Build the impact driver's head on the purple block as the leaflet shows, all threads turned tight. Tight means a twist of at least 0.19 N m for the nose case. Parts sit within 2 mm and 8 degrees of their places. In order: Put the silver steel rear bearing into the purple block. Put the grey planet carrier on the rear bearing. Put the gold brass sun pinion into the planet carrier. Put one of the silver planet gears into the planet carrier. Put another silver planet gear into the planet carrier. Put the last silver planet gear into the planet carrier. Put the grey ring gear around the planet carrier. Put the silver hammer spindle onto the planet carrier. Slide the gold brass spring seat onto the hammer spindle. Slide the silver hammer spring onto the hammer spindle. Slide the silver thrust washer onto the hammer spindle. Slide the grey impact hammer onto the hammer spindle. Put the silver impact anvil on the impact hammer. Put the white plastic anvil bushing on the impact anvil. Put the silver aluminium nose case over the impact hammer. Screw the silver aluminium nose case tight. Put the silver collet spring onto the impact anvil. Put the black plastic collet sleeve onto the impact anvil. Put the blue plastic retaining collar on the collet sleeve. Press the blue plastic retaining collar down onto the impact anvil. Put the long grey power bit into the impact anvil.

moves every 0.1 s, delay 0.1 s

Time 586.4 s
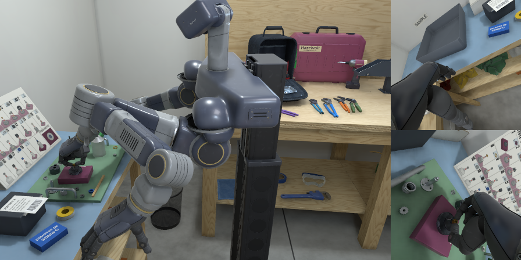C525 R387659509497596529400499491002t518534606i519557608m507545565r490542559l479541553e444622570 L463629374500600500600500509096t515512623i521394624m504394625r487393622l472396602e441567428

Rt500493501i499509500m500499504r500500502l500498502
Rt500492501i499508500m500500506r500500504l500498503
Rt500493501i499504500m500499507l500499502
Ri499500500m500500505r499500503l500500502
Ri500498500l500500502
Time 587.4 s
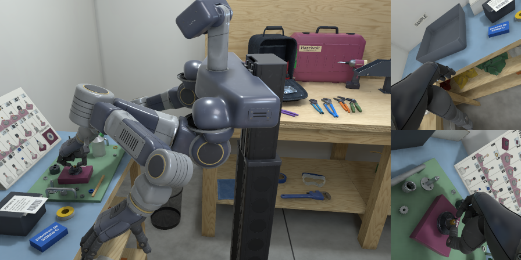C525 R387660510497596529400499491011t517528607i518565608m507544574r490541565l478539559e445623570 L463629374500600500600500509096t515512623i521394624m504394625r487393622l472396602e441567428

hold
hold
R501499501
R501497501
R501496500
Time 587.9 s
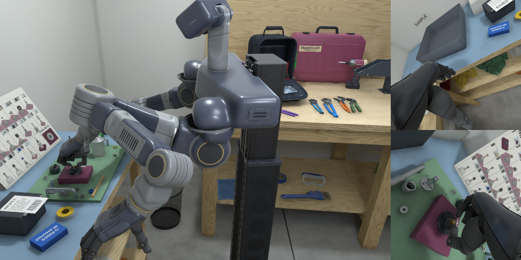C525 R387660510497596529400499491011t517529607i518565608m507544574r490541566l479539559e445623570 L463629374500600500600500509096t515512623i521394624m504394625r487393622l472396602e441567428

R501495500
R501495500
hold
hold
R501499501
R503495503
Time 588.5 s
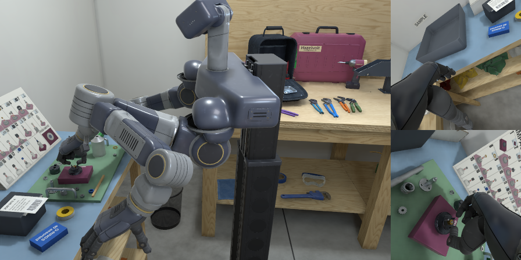C525 R387658510497596529400499491010t517529606i518565608m507544574r490541566l479539559e444622570 L463629374500600500600500509096t515512623i521394624m504394625r487393622l472396602e441567428

R505491506
R509490512498498500500
R513492518498497500500
R518493525497497500500
R521495530497497500500e530503530
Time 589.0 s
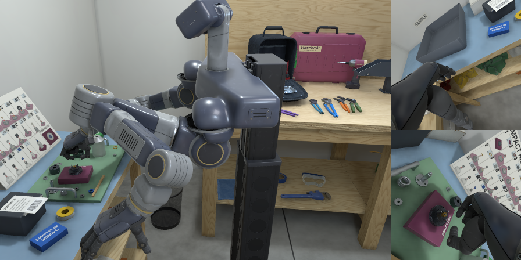C525 R391654515496596527401499488010t517529606i518565608m507544574r490541566l479539559e448622576 L463629374500600500600500509096t515512623i521394624m504394625r487393622l472396602e441567428

R524497534497496500500e539504533
R526499537496495500500e549507532
R527501538495495500500e556509528
R527504537496496500500e559509523
R525507535497496499500
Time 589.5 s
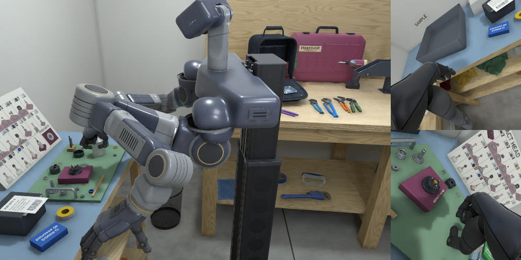C525 R403653534494598519402497480010t517529606i518565608m507544574r490541566l479539559e473626593 L463629374500600500600500509096t515512623i521394624m504394625r487393622l472396602e441567428

R522509532497496499500
R519511526497497499500
R515513520498498500500
R509513512499499500500
R505512506
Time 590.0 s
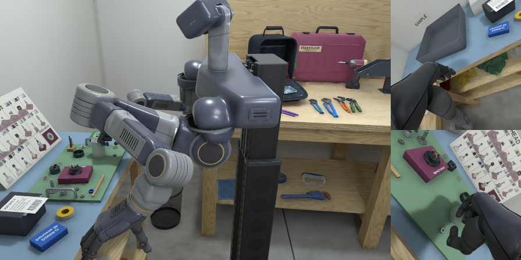C525 R414659550493599513403497474010t517529606i518565608m507544574r490541566l479539559e501630598 L463629375500600500600500509096t515512623i521394624m504394625r487393622l472396602e441567428

R502507503
R501502501
hold
hold
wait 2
R500504500500499500500
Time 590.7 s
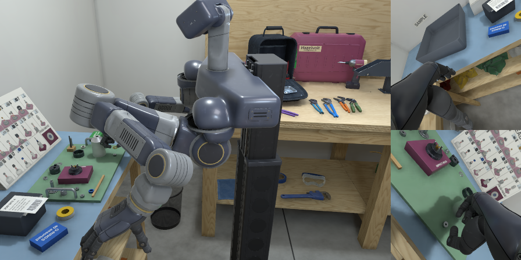C525 R415662552494599513404497474010t517529606i518565608m507544574r490541566l479539559e505631597 L463629375500600500600500509096t515512623i521394624m504394625r487393622l472396602e441567428

R500508500
R500511500499500500500
R500513500
R500513501
R501512500e503502499
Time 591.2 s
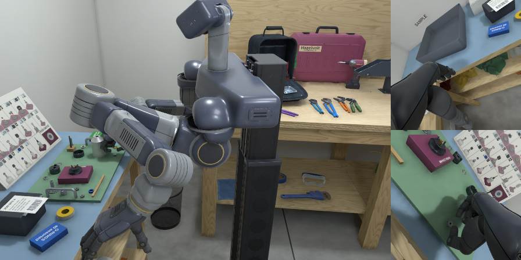C525 R414668552494599512404497473010t517529606i518565608m507544574r490541566l479539559e506634596 L463629375500600500600500509096t515512623i521394624m504394625r487393622l472396602e441567428

R501510499e502501499
R501507500
R501505500
R501503500
R501501500
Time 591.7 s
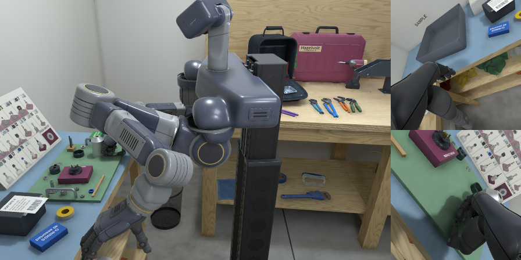C525 R414673552494599512404497473010t517529606i518565608m507544574r490541566l479539559e508635595 L463629374500600500600500509096t515512623i521394624m504394625r487393622l472396602e441567428

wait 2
Rt500504500i500495500
hold
Rt500504500
Ri500496500
Rt500502500i500496500
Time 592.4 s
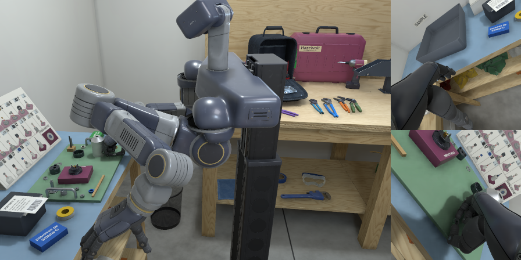C525 R414673552494599512404497473005t517532606i518561607m507544574r490541566l479539559e508635595 L463629374500600500600500509096t515512623i521394624m504394625r487393622l472396602e441567428

Rt500499500i500500501
Rt500500499i500499499m500500499
Rt500501499i500498499m500500497r500500497l500500497
Rt501503499i501497499
Rm500500497r500500497
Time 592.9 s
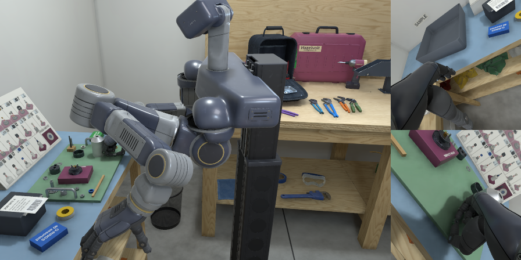C525 R414673552494599512404497473004t517533606i518559607m507544573r490541565l479539559e508635595 L463629374500600500600500509096t515512623i521394624m504394625r487393622l472396602e441567428

Rt501503499m500500497r500500497l501501498
R501498499i500497499m500500497l501501498
R501495499t500503499m500500497r500500497l500501498
R501491500m500500497r500501498l500500498
R501485500
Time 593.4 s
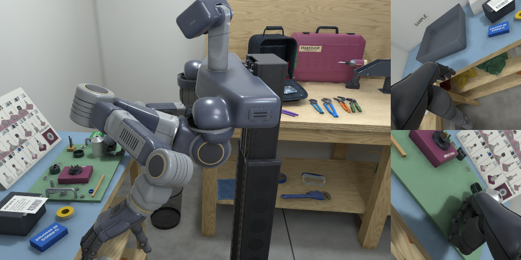C525 R414672552494599512404497473002t518534606i518558607m507544568r490540561l479540555e508635595 L463629375500600500600500509096t515512623i521394624m504394625r487393622l472396602e441567428

R501478499
R498472495m500501499r500501499l500501499
R493469487
R487471476
R481476465e444487500
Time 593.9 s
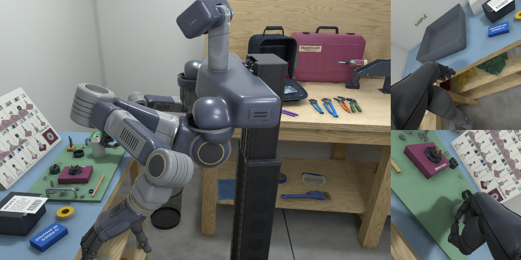C525 R413659549493599512404497473003t518534606i518558607m507545566r490542559l478541553e500630598 L463629375500600500600500509096t515512623i521394624m504394625r487393622l472396602e441567428

R477483459e439487493
R475488457e440491485
R475493456e443493478
R476496455e448493475
R477500458e455494472
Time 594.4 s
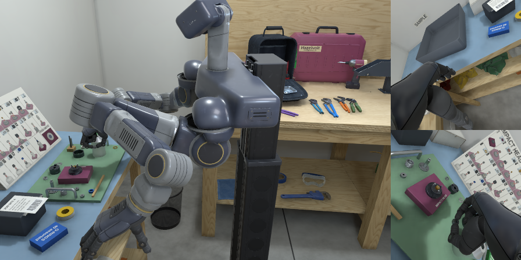C525 R400651527494599512404497473003t518534606i518558607m507545566r490542559l478541553e469625592 L462629374500600500600500509096t515512623i521394624m504394625r487393622l472396602e441567428

R478503461e463496472
R482506467e472498475
R487509475
R492511485
R498510494
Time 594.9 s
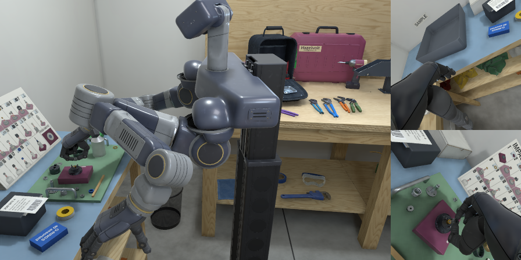C525 R389654507494599512404498473003t518534606i518558607m507545566r490542559l478541553e450623578 L462629374500600500600500509096t515512623i521394624m504394625r487393622l472396602e441567428

R501507499
hold
hold
hold
hold
R501500500500501500500
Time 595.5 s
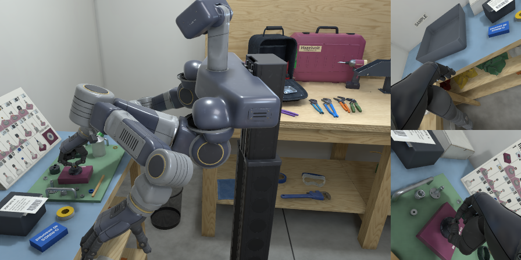C525 R388657505494599512404497473003t518534606i518558607m507545566r490542559l478541553e450624576 L463629374500600500600500509096t515512623i521394624m504394625r487393622l472396602e441567428

hold
R500501501502500500500
R500501501504500500500
R500502501504500501500
R500502500503500501500
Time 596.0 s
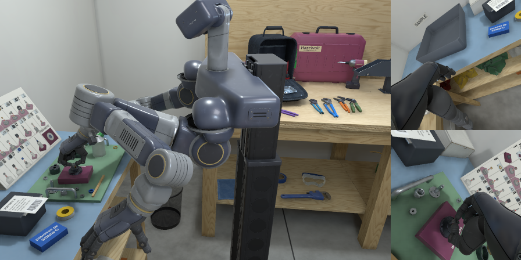C525 R388657506493599516403498474003t518534606i518558607m507545566r490542559l478541553e449624575 L463629374500600500600500509096t515512623i521394624m504394625r487393622l472396602e441567428

R501502500
R501502501
R501502501
R501501500
R501501500
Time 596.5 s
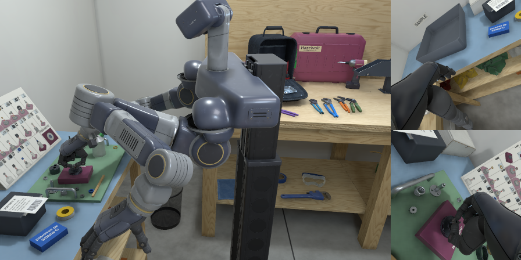C525 R388659506493598518404498474003t518534606i518558607m507545566r490542559l478541553e449624575 L463629374500600500600500509096t515512623i521394624m504394625r487393622l472396602e441567428

R501501500
hold
hold
R501502500
R501504500
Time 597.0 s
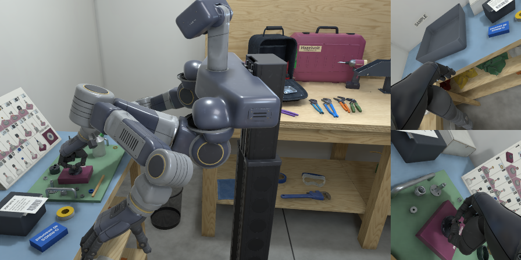C525 R388659506493598518403498474003t518534606i518558607m507545566r490542559l478541553e449624575 L463629374500600500600500509096t515512623i521394624m504394625r487393622l472396602e441567428

R501504500500504500500
R500503500500509500500
R500501500500511500500e493499491
R500500500500511500500
R500499500500510500500
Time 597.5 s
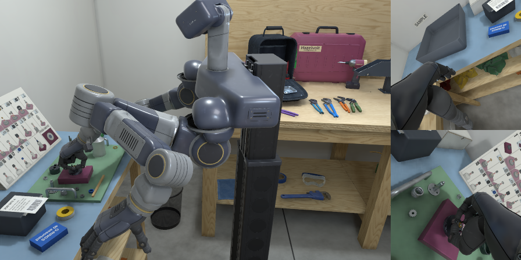C525 R387661506495598518401498487003t518534606i518558607m507545566r490542559l478541553e448625572 L463629374500600500600500509096t515512623i521394624m504394625r487393622l472396602e441567428

R500499500500509500500
R500499500500506500500
hold
hold
Rt500502499
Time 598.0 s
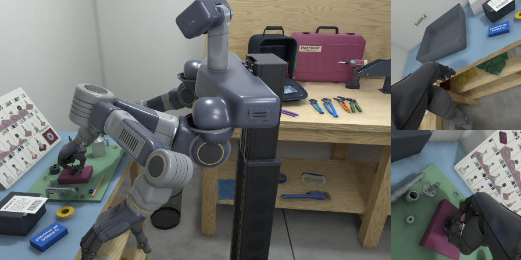C525 R387661506498598519400498498003t518534606i518558607m507545566r490542559l478541553e446626569 L463629374500600500600500509096t515512623i521394624m504394625r487393622l472396602e441567428

Rt500501500i500499500
Rt500499500i500501500
Rt500498500i500502500
Rt500496501i500503500
Rt500496500i500504500
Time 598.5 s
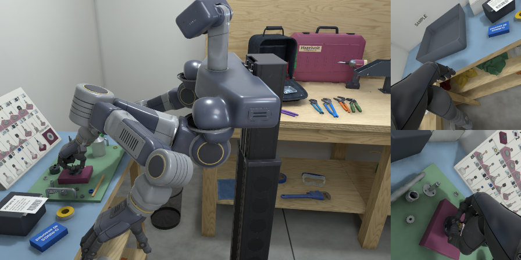C525 R387661506498598519400498498005t518532606i518560608m507545566r490542559l478541553e446626569 L463629374500600500600500509096t515512623i521394624m504394625r487393622l472396602e441567428

Rt500498500i499504500m500500502r500499502l500499501
Rm500499505r500500503l501498503
R501499500m500500505r500500504l500499502
R501496500m499499505r500500503l500500502
R501492500m499500504l500500502
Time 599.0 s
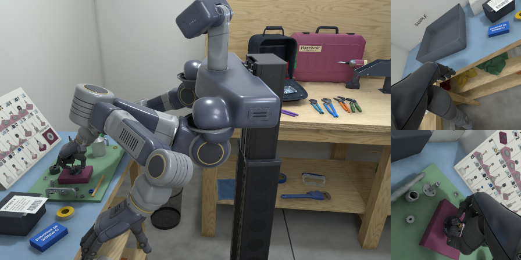C525 R387661506498598519400498498010t518529606i518564608m507544570r490542562l478540555e446626569 L463629374500600500600500509096t515512623i521394624m504394625r487393622l472396602e441567428

R502488498r500500502
R504486494499499500500m500500502r500500502l500500502
R508489485499498500500l500500502
R511495476499497501500r500499501e491497488
R513502471498497501500r500499501e492501485
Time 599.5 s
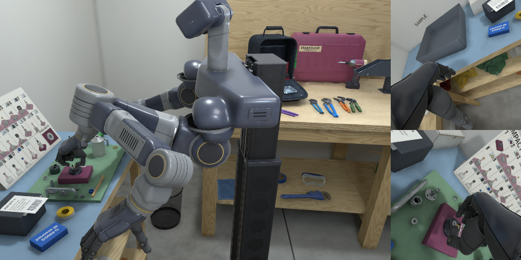C525 R389656501497598517400498496010t518529606i517565608m506543574r490541565l478540558e443624567 L463629374500600500600500509096t515512623i521394624m504394625r487393622l472396602e441567428

R513508471497497500500l501500501e494505484
R511513477498497500500
R508515484499498500500r500500501
R505515490499499500500l500499501
R503512496
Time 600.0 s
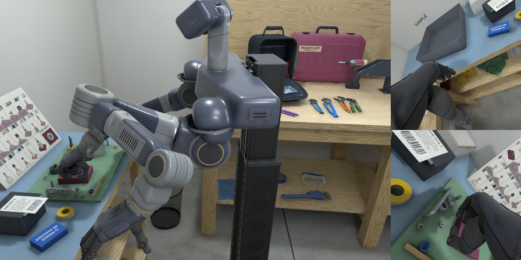C525 R395662488496599514400498491010t518529606i517565608m506543574r490540566l479540559e441626560 L463629374500600500600500509096t515512623i521394624m504394625r487393622l472396602e441567428

R502507499
hold
hold
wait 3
R501498501
hold
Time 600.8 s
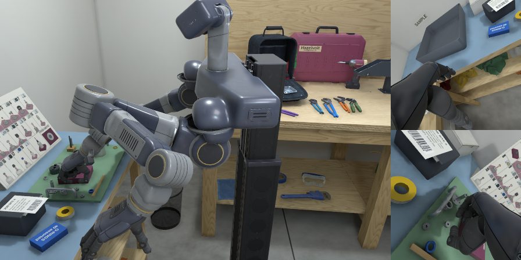C525 R395664488496599514400497491010t518529606i517565608m506543574r490540566l479539560e442628559 L463629374500600500600500509096t515512623i521394624m504394625r487393622l472396602e441567428

hold
hold
R500505501
R500510502
R500513502
R501513501
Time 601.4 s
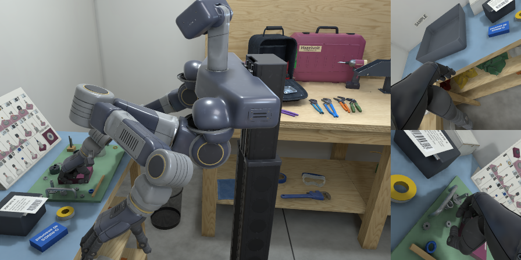C525 R395666488496599514400497491010t518529606i517565608m506543574r490540566l479539560e443629559 L463629374500600500600500509096t515512623i521394624m504394625r487393622l472396602e441567428

R501512501e503503502
R501510500e502501502
R501507500
R501504500
hold
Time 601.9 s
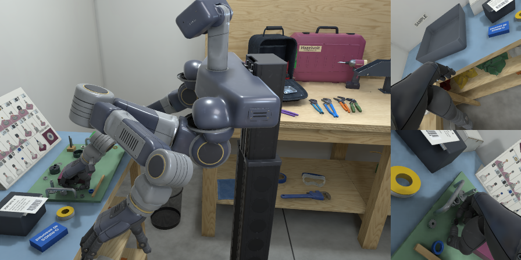C525 R395673488496599514400497491010t518529606i517565608m506543574r490540566l479539560e444631560 L463629374500600500600500509096t515512623i521394624m504394625r487393622l472396602e441567428

hold
Rt500505500i501495500
hold
hold
Ri500496500
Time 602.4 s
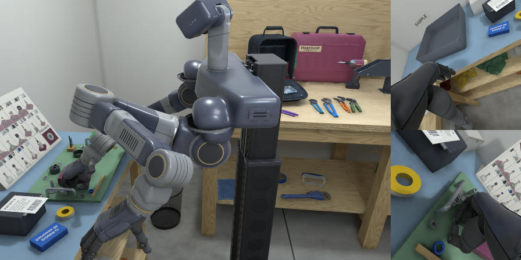C525 R395673488496599514400497491004t517533606i518561607m506543574r490540566l479539560e444631560 L463629374500600500600500509096t515512623i521394624m504394625r487393622l472396602e441567428

Rt500497500i499500500
Rt500499499i500498499m500500499r500500498l500501498
Rt500501499m500500497r500500497l501500497
Ri500497499
Rm500500497r500500497l501500497
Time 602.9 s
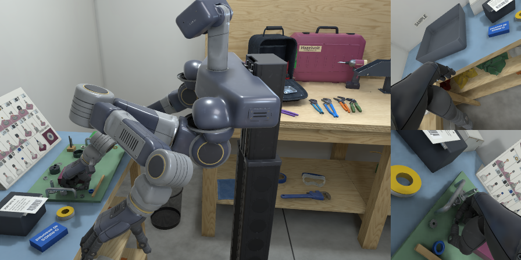C525 R395673488496599514400497491003t517533606i518559607m506544572r490540564l479539558e444631560 L463629374500600500600500509096t515512623i521394624m504394625r487393622l472396602e441567428

Rt501502499i501497499m500500497r500500497
Rm500500497l500500498
R501499501m500500497r500500497l500501498
R501496500i500497500m500500497
R501493500
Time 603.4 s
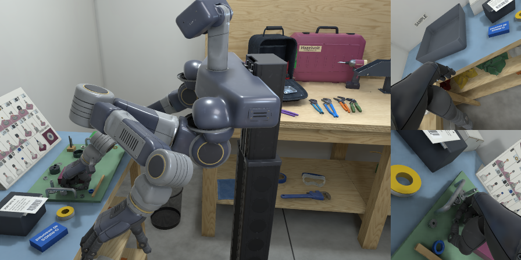C525 R395673489496599514400497491002t518534605i519559607m506544568r491540560l479540554e444631560 L463629374500600500600500509096t515512623i521394624m504394625r487393622l472396602e441567428

R500488501t500502499m500501498r499501499l500501499
R500482502499499500500t499501500m500501500
R499477505499497500500m500500501
R496473512500494501500r500501501l500500501e498486514
R493473519500489500500
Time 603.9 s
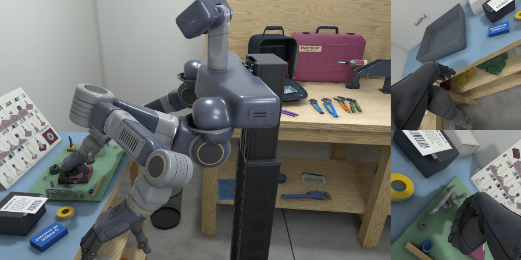C525 R394664490495599513401497487003t517534606i518558608m506544566r490541559l478541553e443629561 L463629374500600500600500509096t515512623i521394624m504394625r487393622l472396602e441567428

R489476527500485500500
R487482530500483500500
R487489531500483500500
R489495527500485500500e518494525
R491500523500488500500
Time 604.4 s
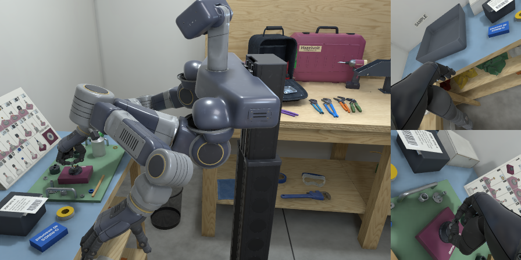C525 R387654505492599511409497459002t517534606i518558608m506544567r490542560l478541554e449623576 L463629374500600500600500509096t515512623i521394624m504394625r487393622l472396602e441567428

R494504515500492500500
R498507507500496500500
R501507502
R501503500
hold
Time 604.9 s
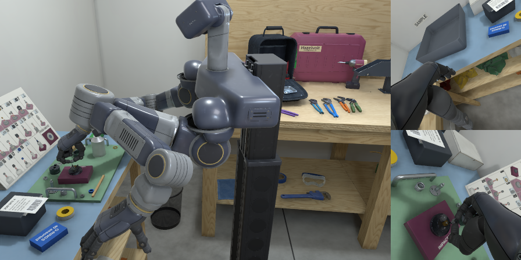C525 R384657510491599511413497450002t517534606i518558608m506544567r490542560l478541554e455623582 L463629374500600500600500509096t515512623i521394624m504394625r487393622l472396602e441567428

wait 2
R501500499
R501501499501500500500
R501502500
R501502500501500500500
R501502500
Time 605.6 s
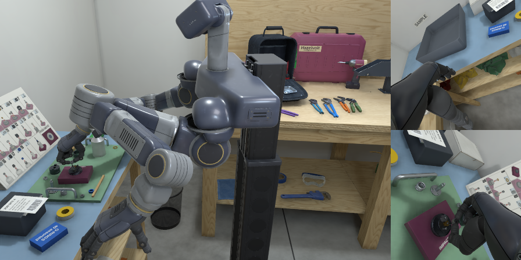C525 R384657510491599512413498450002t517534606i518558608m506544567r490542560l478541554e454623582 L463629374500600500600500509096t515512623i521394624m504394625r487393622l472396602e441567428

R501502500
R501502500
hold
R501501500
R501501500
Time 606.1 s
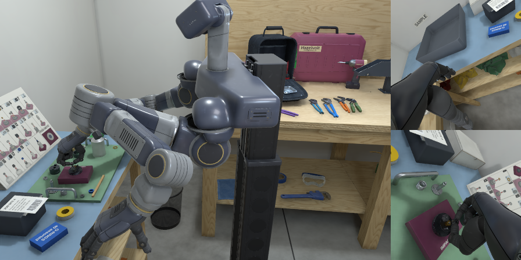C525 R384659510491599512413498450002t517534606i518558608m506544567r490542560l478541554e454624581 L463629374500600500600500509096t515512623i521394624m504394625r487393622l472396602e441567428

R501501500
hold
hold
hold
R501502500
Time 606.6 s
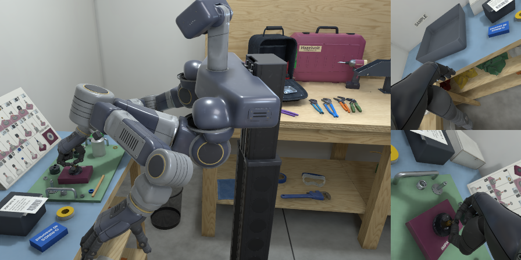C525 R384659510491599512413498450002t517534606i518558608m506544567r490542560l478541554e455624581 L463629374500600500600500509096t515512623i521394624m504394625r487393622l472396602e441567428

R501504500500499500500
R500504500500495500500
R500503500500492501500
R501501500500494501500
R501500499500498500500
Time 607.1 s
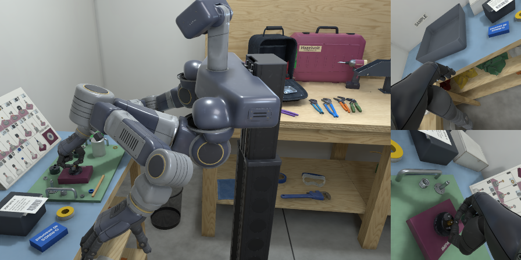C525 R384661510490599512417498444002t517534606i518558608m506544567r490542560l478541554e456625582 L463629374500600500600500509096t515512623i521394624m504394625r487393622l472396602e441567428

hold
hold
hold
hold
hold
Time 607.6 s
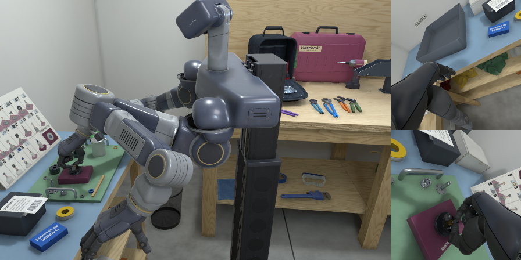C525 R384661510490599511418498443002t517534606i518558608m506544567r490542560l478541554e456625582 L463629374500600500600500509096t515512623i521394624m504394625r487393622l472396602e441567428

R502500500
hold
hold
hold
hold
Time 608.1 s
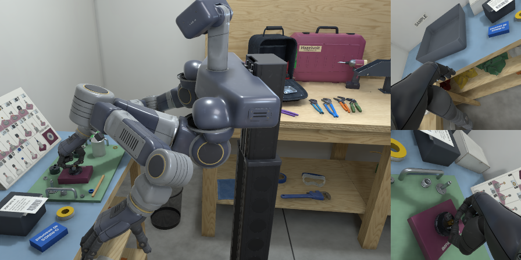C525 R384661510490599511418498443002t517534606i518558608m506544567r490542560l478541554e456625582 L463629374500600500600500509096t515512623i521394624m504394625r487393622l472396602e441567428

hold
hold
hold
hold
Rt500501500i500498499m500500501
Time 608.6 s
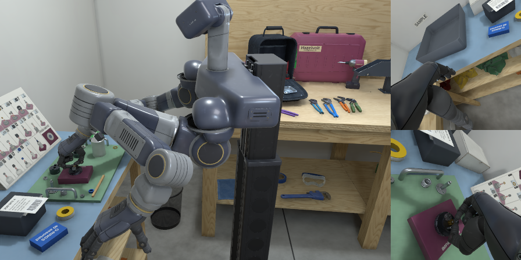C525 R384661510490599511418498443002t517534606i518558608m506544567r490542560l478541554e456625582 L463629374500600500600500509096t515512623i521394624m504394625r487393622l472396602e441567428

Rt500501500i500499500
Rt500499500i500501500m500500499
Rt500498500i500503500m500500499
Rt500496500i500504500
Rt500495501i499504500
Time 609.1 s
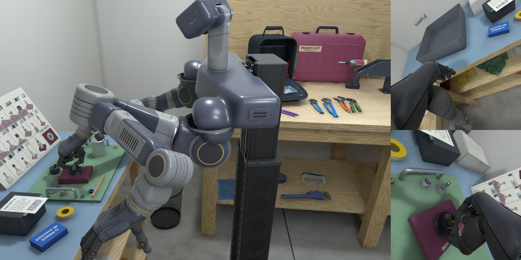C525 R384661510490599511418498443005t517532606i518560608m506544566r490542560l478541554e456625582 L463629374500600500600500509096t515512623i521394624m504394625r487393622l472396602e441567428

Rt500496500
hold
R501498500
R501494500
R501489499t500501500i500501500m500500503r500500502l500500501e495492500
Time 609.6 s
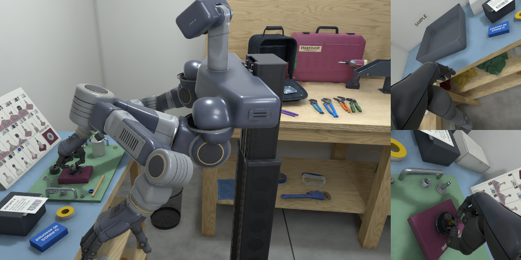C525 R384661510490599512418498443011t517528606i518563608m506544566r490542560l478541554e456625582 L463629374500600500600500509096t515512623i521394624m504394625r487393622l472396602e441567428

R503485496500503500500m500500505r500499503l501498503e492490499
R506482492499508499500i500501500m500500506r500498503
R509484486497515498500r500499503l501499503
R512489480496521498500m500500503
R515494477495525498500r500500502l500500502
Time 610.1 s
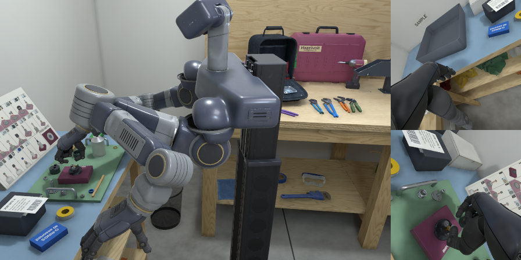C525 R387653505494599510409498458010t517529606i518565608m506543573r490540564l479539558e451621580 L463629374500600500600500509096t515512623i521394624m504394625r487393622l472396602e441567428

R516496476495526498500r500500502e481502473
R516499475495527498500e480501470
R516501475494527499500
R516503476494527500500
R516505476494527500500
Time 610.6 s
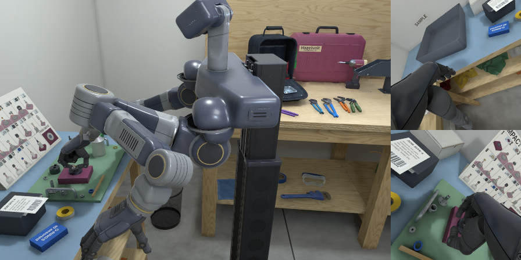C525 R396653491499600501400499507010t517529606i518565608m506543574r490540566l479539559e442624564 L463629374500600500600500509096t515512623i521394624m504394625r487393622l472396602e441567428

R516508476495526501500
R516511478495524501500e494509464
R514513481496521501500e497509470
R511516485497517501500e501510475
R507516491498511501500e503510485
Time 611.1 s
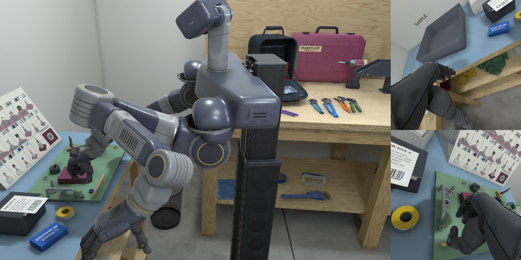C525 R404659479496600492414501550010t517529606i518565608m506543574r490540566l479539559e438630545 L463629374500600500600500509096t515512623i521394624m504394625r487393622l472396602e441567428

R504514496499506501500e504508494
R502508499e502504498
hold
hold
hold
hold
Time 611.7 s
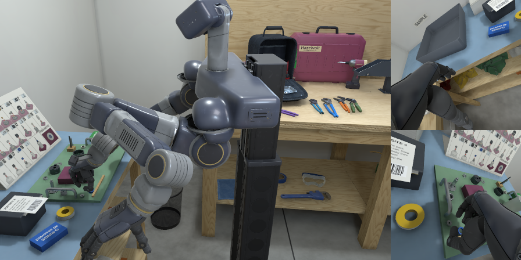C525 R405664477495599491418500557010t517529606i518565608m506543574r490540566l479539559e440633540 L463629374500600500600500509096t515512623i521394624m504394625r487393622l472396602e441567428

R500503501
R500507502499500500500
R500511502
R499512502
R499512502
R499510501
